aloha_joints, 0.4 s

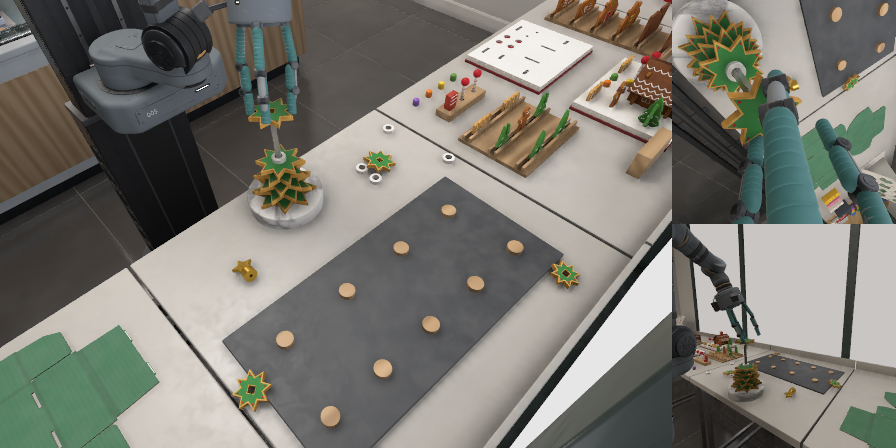R joints -24 1 -11 118 -46 76 -96, 486 65 249, 29 -28 -92, 93 32 20, 69. Torso joints 711. Base. Camera 1048 -294 725, -48 42 -77, 69 72 -3
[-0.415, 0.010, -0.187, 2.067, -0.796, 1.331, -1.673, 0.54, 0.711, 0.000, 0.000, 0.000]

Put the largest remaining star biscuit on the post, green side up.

[-0.415, 0.010, -0.177, 2.139, -0.782, 1.238, -1.602, 0.51, 0.711, 0.000, 0.000, 0.000]
